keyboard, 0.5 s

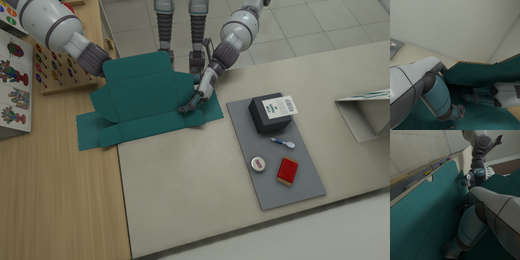R -155 795 419, 18 76 -63, 97 -2 25, 78, tips 19 -10 151, 22 121 155, 9 55 93. L -31 767 460, -85 46 -25, -19 17 97, 45, tips 23 -13 151, 21 -103 151, 9 -53 91. Base. Camera 1633, 4 92 40, 100 -4 0

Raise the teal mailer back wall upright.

R> x15 index 0 -2 1 L> d18 r39 s64 i10 j8 x14 thumb -1 0 0 index -4 -7 3 middle 0 0 1
